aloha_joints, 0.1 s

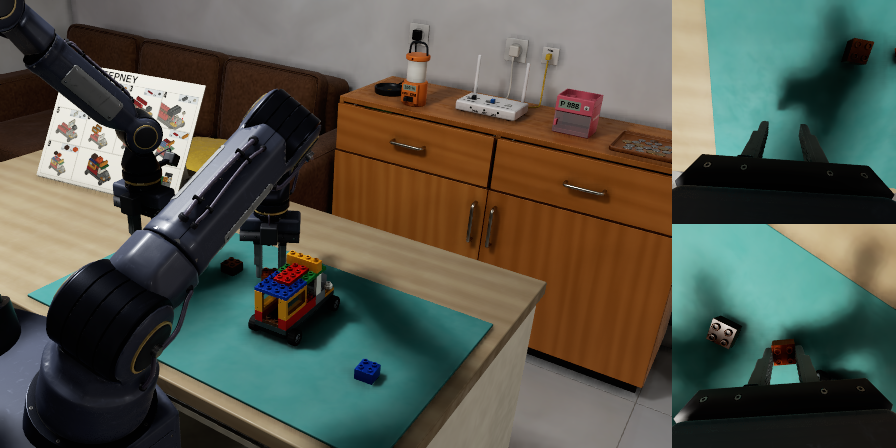R joints -8 64 17 68 -40 62 7, 573 -37 31, -1 0 -100, 55 -84 0, 31. L joints -18 34 -10 108 -21 43 29, 439 149 83, 0 0 -100, 6 -100 0, 44. Torso joints 521. Base. Camera -393 -779 719, 77 47 -43, 54 -84 5
[-0.307, 0.600, -0.166, 1.882, -0.367, 0.756, 0.503, 0.40, -0.139, 1.121, 0.293, 1.195, -0.697, 1.077, 0.115, 0.28, 0.521, 0.000, 0.000, 0.000]

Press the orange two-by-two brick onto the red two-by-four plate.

[-0.308, 0.599, -0.166, 1.882, -0.367, 0.756, 0.504, 0.40, -0.153, 1.059, 0.308, 1.193, -0.669, 1.135, 0.106, 0.19, 0.521, 0.000, 0.000, 0.000]
